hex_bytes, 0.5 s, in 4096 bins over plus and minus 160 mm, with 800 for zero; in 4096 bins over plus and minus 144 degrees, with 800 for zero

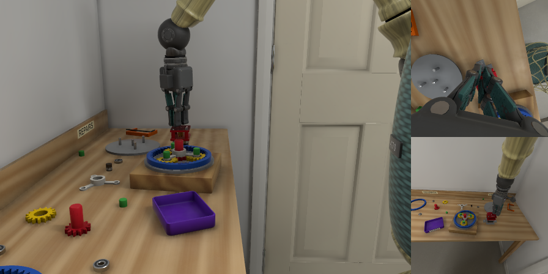R -78 203 985, 3 100 3, 76 0 -65, 7. Camera 295, 0 25 97, 100 0 0

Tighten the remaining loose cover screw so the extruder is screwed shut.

7B189F7FD7DA7FFB12FFF
